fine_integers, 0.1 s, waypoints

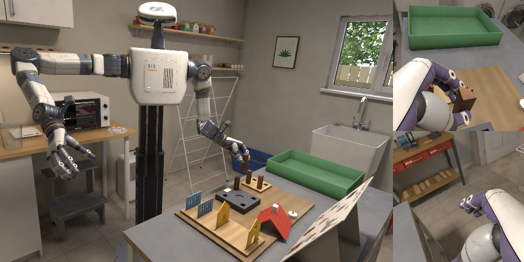R 599 -331 1170, 28 71 -64, 93 -37 0, 96, tips 15 -12 123, 21 106 124, 4 106 125, -13 107 122, -28 104 102. L 393 363 1040, 62 30 -72, 44 -90 0, 16, tips 15 -30 124, 24 -61 126, 6 -62 125, -10 -42 56, -22 -41 51. Base. Camera 1392 -276 1515, -89 34 -29, 34 94 7
59911,-33136,117027,-20605,-13907,-9576,9600,1497,-1198,12308,2109,10568,12423,397,10621,12529,-1253,10671,12162,-2815,10438,10222,39282,36302,103959,-26990,-6185,-10852,1592,1485,-3039,12430,2406,-6113,12550,586,-6150,12523,-1003,-4207,5601,-2182,-4144,5079,0,0,0

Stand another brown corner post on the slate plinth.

59900,-33201,116985,-20621,-13787,-9614,9600,1493,-1193,12310,2112,10562,12425,394,10616,12531,-1256,10666,12164,-2816,10434,10224,40286,32716,102759,-26962,-6109,-10784,229,1625,-3896,12187,2339,-5675,12429,564,-5689,12353,-1015,-4228,5587,-2087,-4011,5182,-19,26,1
